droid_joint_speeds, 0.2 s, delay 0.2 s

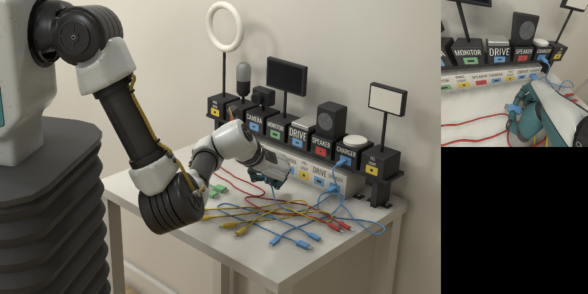R joints -10 28 101 -5 -56 90, 435 -429 39, 43 19 -88, 42 -91 0, 5, tips 19 32 108, 19 58 109, 6 45 63, -10 44 56, -22 42 51. Torso joints 422. Base. Camera -1067 -713 809, 88 24 -41, 26 -96 1

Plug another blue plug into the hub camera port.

[0.27, -0.33, -0.23, -0.55, -0.35, 0.49, 1.00, 0.000, 0.000, 0.000, 0.000, 0.000, 0.000, 0.000, 0.000, 0.000, 0.000, 0.000, 0.000, 0.000, 0.000, 0.000, 0.000, 0.000, 0.000, 0.00]
